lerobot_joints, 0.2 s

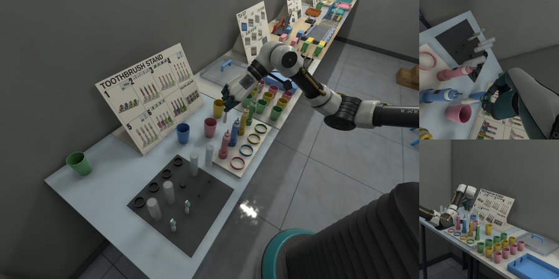R joints 39 39 89 60 -85 -63, 590 -414 195, 39 -19 -90, 51 86 4, 0, tips 15 38 124, 17 57 125, 6 45 63, -10 42 56, -22 42 51. Torso joints 341. Base. Camera 659 130 643, -2 -65 -76, -100 -6 8
{"j1.pos": 39.0, "j2.pos": 38.8, "j3.pos": 88.6, "j4.pos": 60.3, "j5.pos": -84.8, "j6.pos": -62.7, "grip.pos": 0, "thumb_x.pos": 14.8, "thumb_y.pos": 37.8, "thumb_z.pos": 124.0, "index_x.pos": 16.5, "index_y.pos": 57.2, "index_z.pos": 125.1, "middle_x.pos": 6.5, "middle_y.pos": 45.4, "middle_z.pos": 62.7, "ring_x.pos": -10.0, "ring_y.pos": 42.4, "ring_z.pos": 56.1, "little_x.pos": -21.9, "little_y.pos": 41.7, "little_z.pos": 51.2, "t1.pos": 340.9, "forward.pos": 0.0, "left.pos": 0.0, "turn_left.pos": 0.0}

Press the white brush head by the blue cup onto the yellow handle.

{"j1.pos": 34.5, "j2.pos": 50.9, "j3.pos": 94.6, "j4.pos": 72.9, "j5.pos": -82.3, "j6.pos": -58.0, "grip.pos": 0, "thumb_x.pos": 19.2, "thumb_y.pos": 66.8, "thumb_z.pos": 110.3, "index_x.pos": 21.6, "index_y.pos": 29.4, "index_z.pos": 111.1, "middle_x.pos": 6.5, "middle_y.pos": 45.3, "middle_z.pos": 62.6, "ring_x.pos": -10.2, "ring_y.pos": 42.6, "ring_z.pos": 55.8, "little_x.pos": -21.4, "little_y.pos": 41.5, "little_z.pos": 51.4, "t1.pos": 340.9, "forward.pos": 0.0, "left.pos": 0.0, "turn_left.pos": 0.0}
